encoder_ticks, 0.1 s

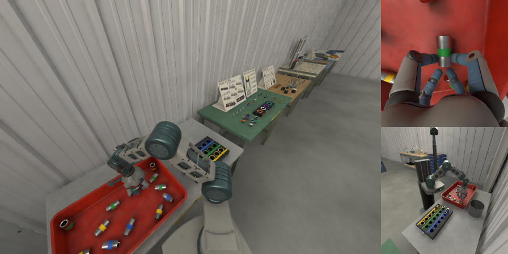R joints 23 -79 38 95 6 51 92, 457 255 841, 1 -10 -99, 76 -64 7, 29, tips 0 -30 158, 31 0 159, 0 18 155, -20 0 154. Torso joints 577. Base. Camera 19 130 1561, 72 -31 -63, -39 -92 0
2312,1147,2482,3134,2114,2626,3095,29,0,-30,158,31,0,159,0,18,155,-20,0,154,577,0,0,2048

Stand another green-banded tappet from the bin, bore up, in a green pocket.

2343,1135,2440,3135,2081,2643,3100,14,0,-22,155,19,0,155,0,18,155,-20,0,154,577,0,0,2048
